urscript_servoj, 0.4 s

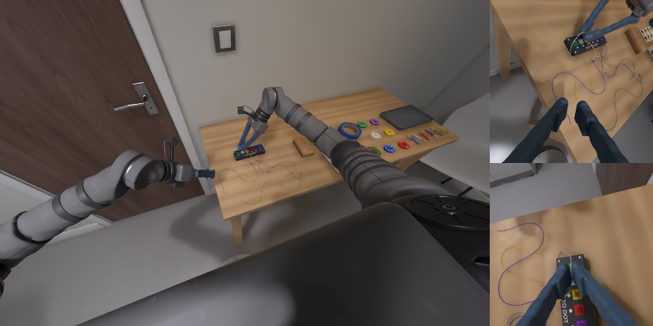R joints 47 35 -41 79 -130 108 86, 574 -178 54, -8 56 -83, 100 -1 -10, 1. L joints 53 42 -70 125 -140 68 25, 445 -8 105, 24 -63 -74, -61 -69 38, 12. Camera 89 -25 618, 56 -20 -80, -33 -94 0
servoj([0.8179, 0.6139, -0.7213, 1.3811, -2.2693, 1.8843, 1.4927]) # right
rq_move(252) # right
servoj([0.9249, 0.7262, -1.2281, 2.1823, -2.4486, 1.1922, 0.4290]) # left
rq_move(230) # left

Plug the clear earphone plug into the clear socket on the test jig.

servoj([0.8085, 0.6095, -0.7225, 1.3710, -2.2697, 1.8718, 1.4871]) # right
rq_move(255) # right
